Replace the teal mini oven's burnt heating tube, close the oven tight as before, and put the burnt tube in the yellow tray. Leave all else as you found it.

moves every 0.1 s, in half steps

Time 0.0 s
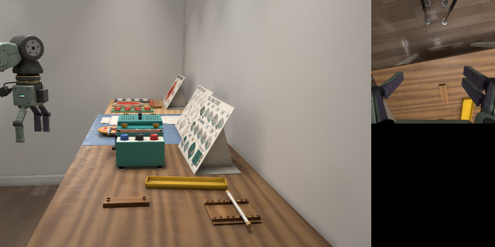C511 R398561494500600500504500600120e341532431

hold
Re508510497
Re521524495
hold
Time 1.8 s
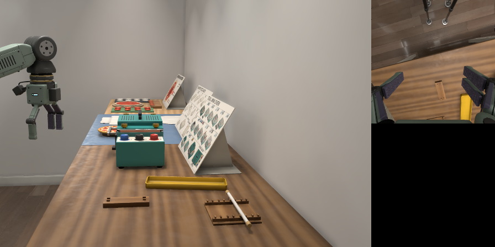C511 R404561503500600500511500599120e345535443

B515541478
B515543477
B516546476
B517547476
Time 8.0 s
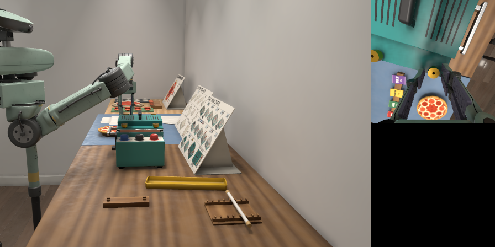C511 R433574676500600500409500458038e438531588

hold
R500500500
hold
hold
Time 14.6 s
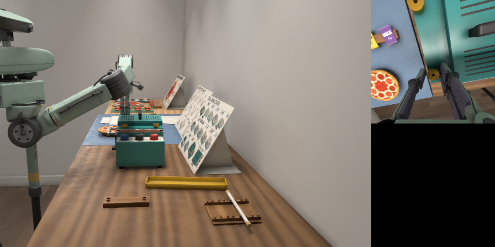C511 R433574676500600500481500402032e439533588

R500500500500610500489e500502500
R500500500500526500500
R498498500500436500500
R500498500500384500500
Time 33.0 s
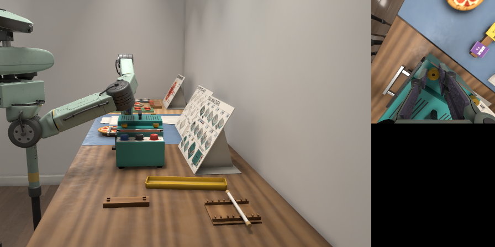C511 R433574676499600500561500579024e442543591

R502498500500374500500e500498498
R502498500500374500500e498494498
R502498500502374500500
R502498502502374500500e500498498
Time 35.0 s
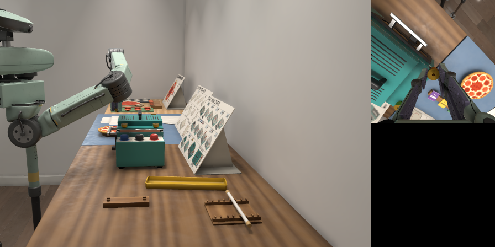C511 R421568673500600500431500573024e439534588

R437544486500620502500
R447550486500618502500e500494488
R451552488500614502500e512522500
R458556489500614502500e519538507
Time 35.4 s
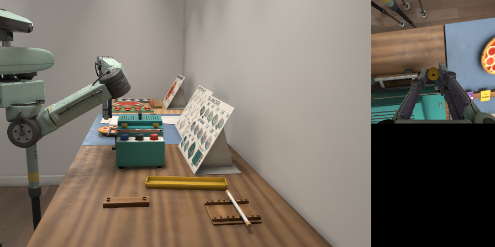C511 R409578670500600500507500600024e439532586

R460560490500616502500e518538509
R464566492500618502500e515536508
R468572493500618502500e516542510
R477578494500618500500e511534508
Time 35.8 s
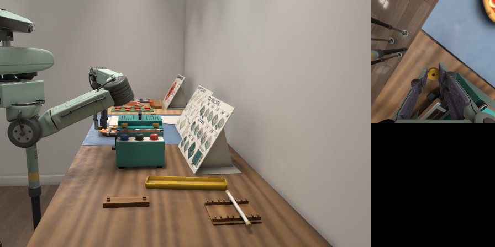C511 R402592668500600500577500563024e442540588

R479582495500618500500e514540510
R487578496500600500500e511532506
R491574497500578502500
R498556498500544500500
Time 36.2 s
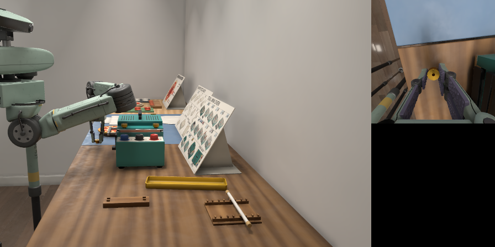C511 R399608668500600500600500498024e444546589

R500536500500518500500
R500518500
hold
hold
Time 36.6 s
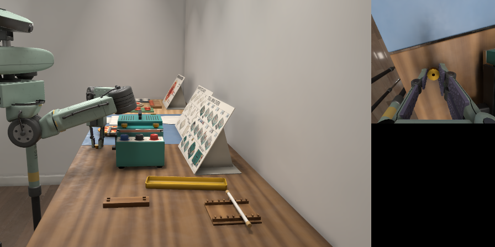C511 R399613668500600500600500490024e444547590

R500500500
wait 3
R500500500500500500513
hold
hold
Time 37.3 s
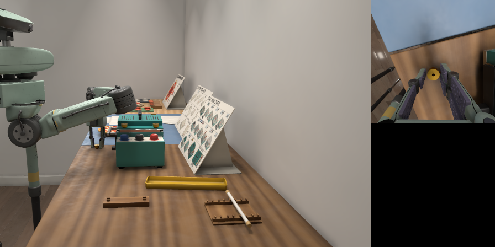C511 R399613668500600500600500490036e444547590

hold
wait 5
R500502500
hold
hold
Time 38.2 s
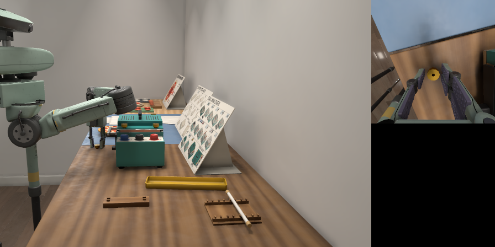C511 R399613668500600500600500490037e445547590

hold
R500482500
R500460500500504500500
R502438502502518500500
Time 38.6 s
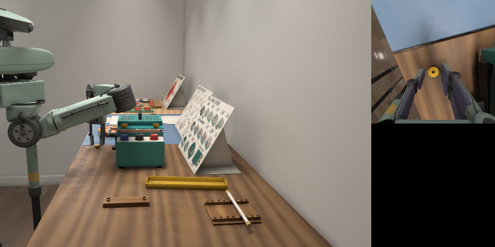C511 R399608668500600500599500488038e444545589

R505424503500534500500e493480497
R514410510500556500500e492480501
R525402516500572500500e488472504
R540402522500584500500e487472506
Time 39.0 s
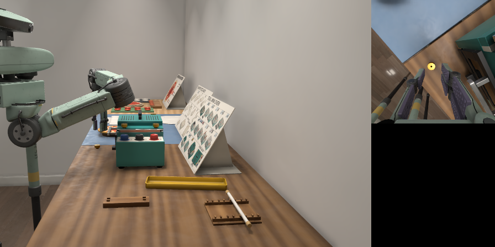C511 R402589670500600501586500450037e442540589

R549408527498590500500e483468509
R564414530498596502500e477458508
R572420531500598500500e482470513
R580432530500598500500e484480515
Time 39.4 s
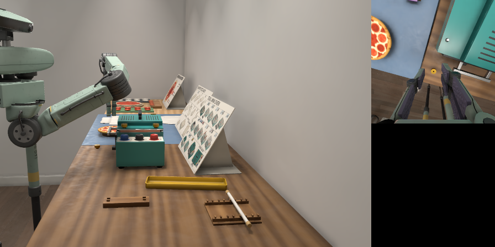C511 R415572676500600500536500407037e438533590

R588442528500598500500e480472515
R595448525500600498500e476466514
R597454521500598498500
R602462518500596498500
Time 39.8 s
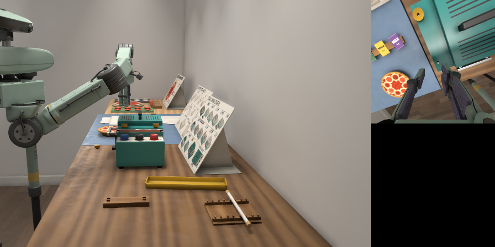C511 R435561681499600500466500406037e434528594

R607470513500592498500
R608478507500588498500
R608484501500584498500
R597496497500572498500
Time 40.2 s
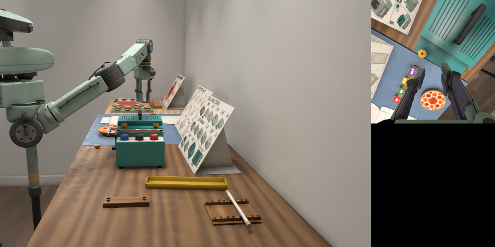C511 R456556682499600500418499442037e431526600

R584508491500558498500
R554522493500536498500
R524528496500516498500
R506522499
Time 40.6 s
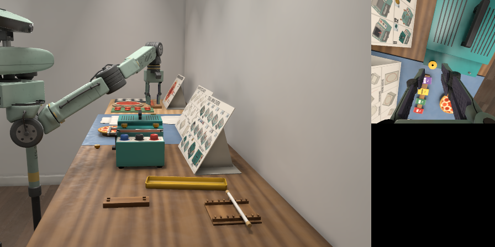C511 R465560681499600500407499462037e431529603

R502510500
hold
hold
hold
R500518500502526500500
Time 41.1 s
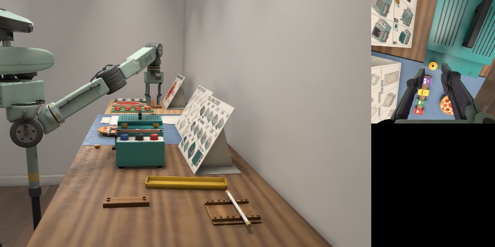C511 R465561681500600500408500462037e431529602

R502536502502550500500
R502554502500556500500
R500556502500548500500
R500550500500530500500
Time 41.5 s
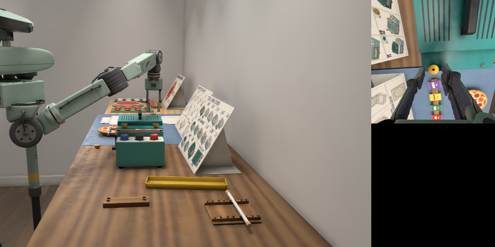C511 R466570681500600500400500496037e434531599

R502534500500510500479
R500520500
R500508500
hold
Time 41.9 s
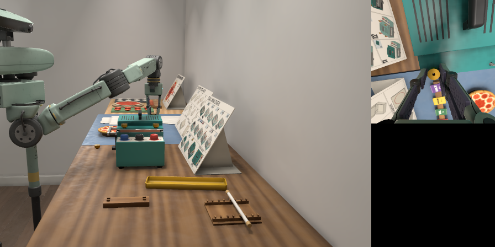C511 R465575681500600500400500500026e435532598

hold
hold
hold
hold
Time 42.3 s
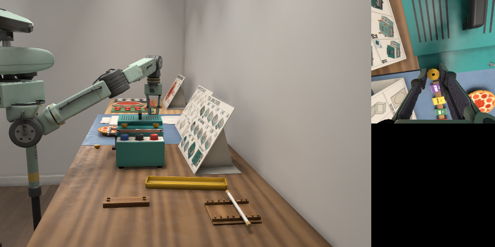C511 R466575681500600500400500500024e436532597

hold
hold
R502500500500452500500
R502500500500402500500
R502498502500376500490
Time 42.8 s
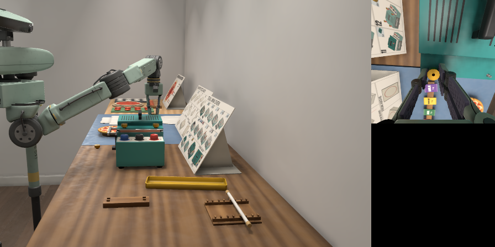C511 R466575681500600500405500469024e436533597

R502498502500374500500
R502498502500372500500
R502498502500370500500
R502498502500374500500
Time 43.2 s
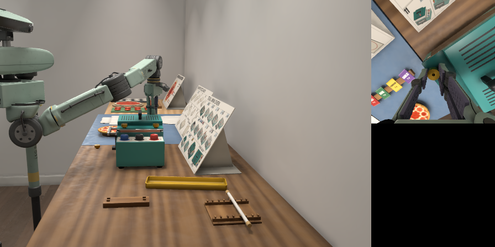C511 R465575681500600500464500407024e438537598

R502498502500374498500
R502498502502372498500
R502498502502372500500
R502498502502370500500
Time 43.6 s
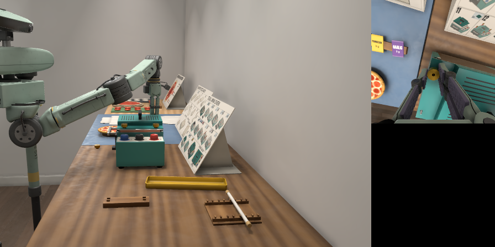C511 R465575681500600500550500413024e439539598

R502498502502374500500
R502498502502374500500
R502498502502374500500
R502498502502372500500
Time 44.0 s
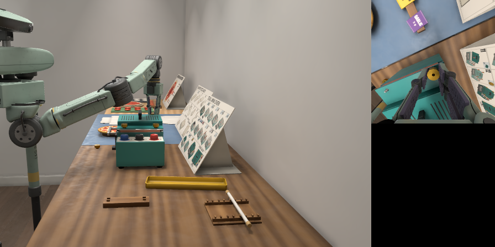C511 R465575681500600500599500484024e439541599

R502498502502374500500
R502498502502370500500
R502498502502370500500
R502498502502374500500
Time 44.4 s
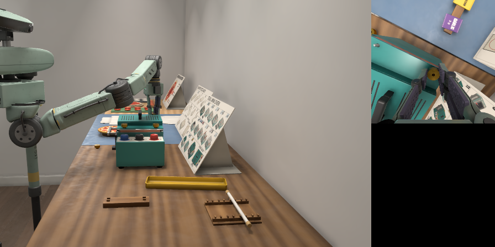C511 R465575681500600500575500566024e440543599

R503498504502372500500
R503498504500372500500
R503498504502374500500
R502498502502374500500
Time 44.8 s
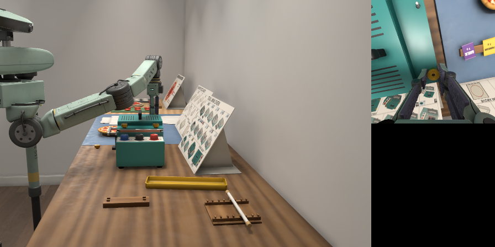C511 R465575681500600500497500600024e440545599

R502498502500372500500
R500498502500372500500
R500498502502380500500
R500498502502422500500
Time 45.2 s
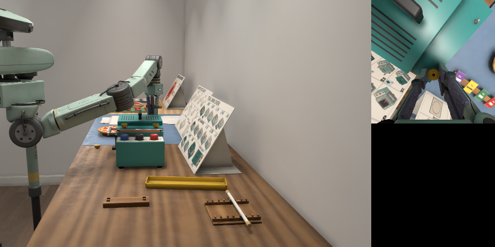C511 R466575681500600500422500562024e441546600

hold
R500498502500494500500
hold
hold
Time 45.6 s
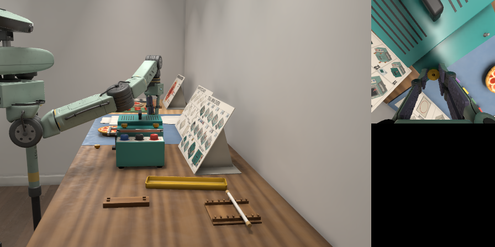C511 R466575681500600500413500550024e441546600

R500498502500552500510
R500496502500602500500
R500496500500628500500
R498500500500626500500e500498498
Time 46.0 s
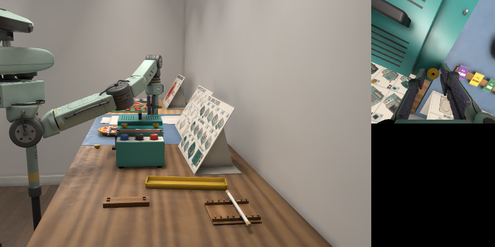C511 R466574681500600500453500588034e440544600

R498502500500626500500
R498502500500628500500
R500500500500628500500
R500498500502628500500
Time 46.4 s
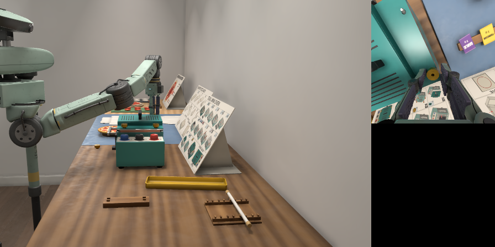C511 R465575681500600500539500592034e440544600

R500498500502628500500
R500500500500628502500
R500500500500628502500
R500500500500628500500
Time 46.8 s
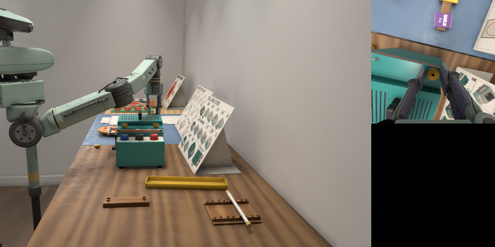C511 R465575681500600500597500526034e440542599

R500500500500626500500
R500500500500628500500
R500500500500626500500
R500500500500626500500e498494498
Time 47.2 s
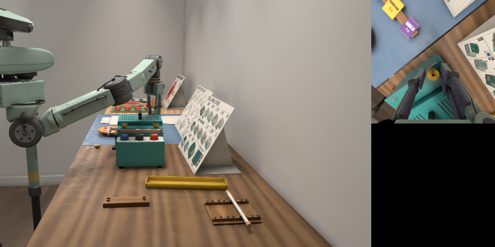C511 R465575681500600500582500442034e439539599

R500500500500630500500
R500500500500628500500
R500498500500628500500
R500500500500626500500
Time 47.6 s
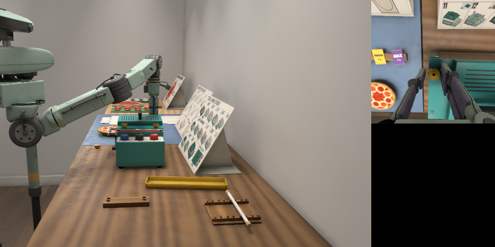C511 R465575681500600500506500400034e438538598

R502500500500630500500
R502500500500628500494
R500498500502628500500
R500500500500612500488
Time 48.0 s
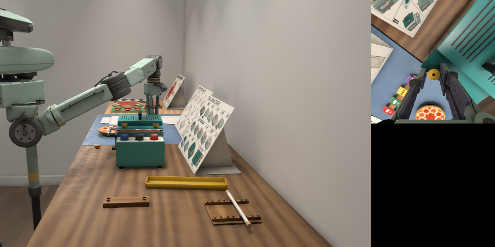C511 R466575681500600500425500434028e437535598

R500500500500526500500
R499500504500436500500
R501498504500382500500
R499498504502370500495
